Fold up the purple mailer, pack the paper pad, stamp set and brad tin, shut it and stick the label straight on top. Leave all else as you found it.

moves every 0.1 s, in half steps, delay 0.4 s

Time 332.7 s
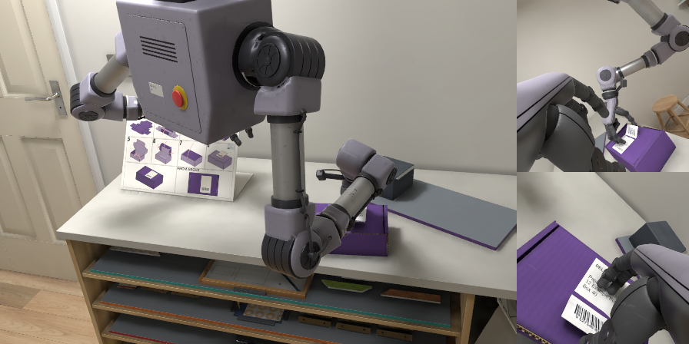C527 R544685532498599487520513597066t515505625i524587626m505587625r489540566l473538559e502646447 L478643577542582461440558556038t515490624i524418626m505456574r489460566l473462560e371612590

R499504495i500502499
R498502492
R498502492i500497501
R498502492i500496501
R498502492
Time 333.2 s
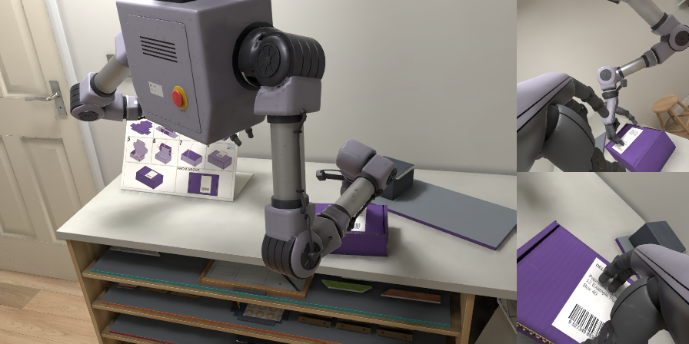C527 R544685531498599487520513597075t515503624i525595625m505591625r489540566l473538559e502645446 L478643577542582461440558556038t515490624i524418626m505456574r489460566l473462560e371612590

R499502490m500498500
R498502492m500497500
R498500492m500497500
R498498496502500501500m500497500
R503492514515500498500
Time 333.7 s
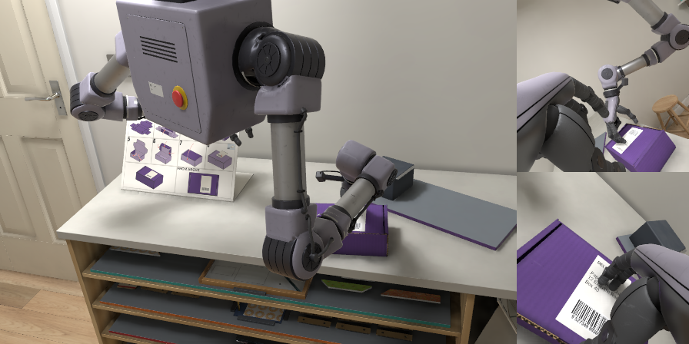C527 R544685529498599487520513597074t515503624i524590625m505593625r489540566l473538559e503645443 L478643577542582461440558556038t515490624i524418626m505456574r489460566l473462560e371612590

R506492532526500495500m500500501
R506514532525500494500m500501500
R504534524516500496500
R502530513508500498500
hold
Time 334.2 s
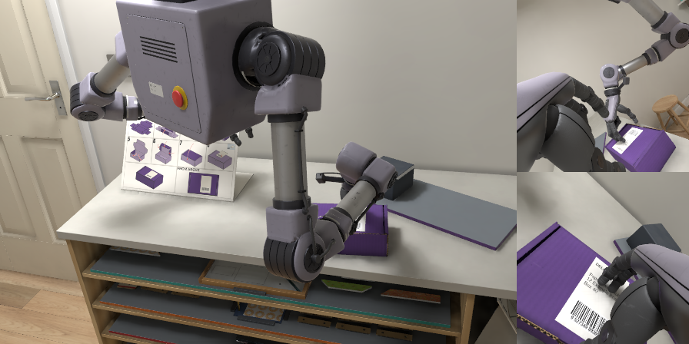C527 R544684532499600496520504598072t515503624i524590625m505590625r489540566l473538559e503644441 L478643577542582461440558556038t515490624i524418626m505456574r489460566l473462560e371612590

R499516497
Rt500503500i500501500m500502501
Rt500504500i500499500m500498501
Rt500507501i500495500m500495501
Rt500511501i499492500m500491501
Rt500514501i499489500m500488501
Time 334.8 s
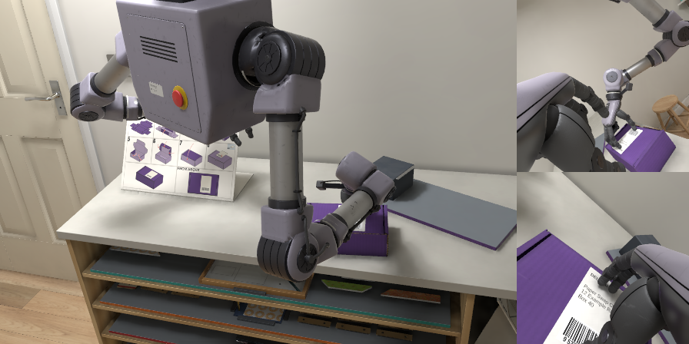C527 R545687536501600504520495598073t515501624i524589625m505589625r489540566l473538559e500644442 L478643577542582461440558556038t515490624i524418626m505456574r489460566l473462560e371612590

Ri499488500m500488500
Rt500513500i499489500m500488500
Ri500495500m500489500
Rt500512500i499494500m500496500
Rt500513500m500497500
Rt500513500
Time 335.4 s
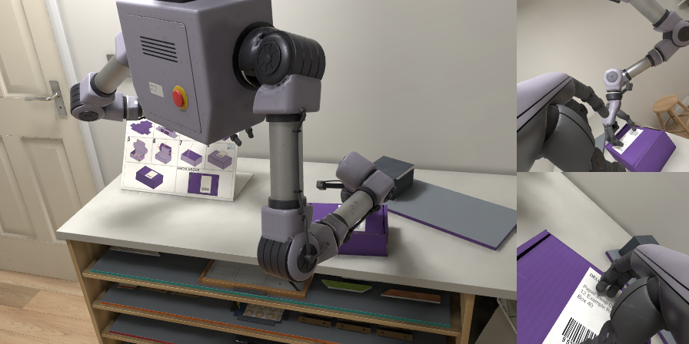C527 R545687536501600505520495598059t515504624i523578626m505577625r489540566l473538559e500644442 L478643577542582461440558556038t515490624i524418626m505456574r489460566l473462560e371612590

Rt501513500
Rt501513500i499493499
Rt501514500
hold
Rt501513500
Rt501510499i500497500m500496499r500500499
Rt502527495i499489498m500488496r500500497l500500498
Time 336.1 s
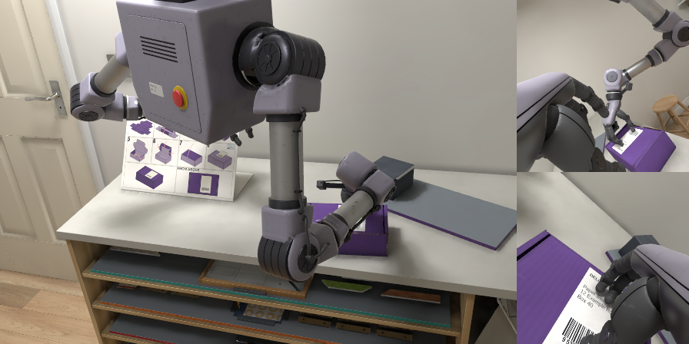C527 R545687536501600504520496598049t514509624i523576626m505571625r489540566l473538559e501644442 L478643577542582461440558556038t515490624i524418626m505456574r489460566l473462560e371612590

Rt504542488i499481495m500482493
Rt505544486i498479494m500485494r500500497l500500497
Rt503527491i499491497m500495498r500500497
Rt498477508i502518505m500517506r500500503l500500502
Ri502521506
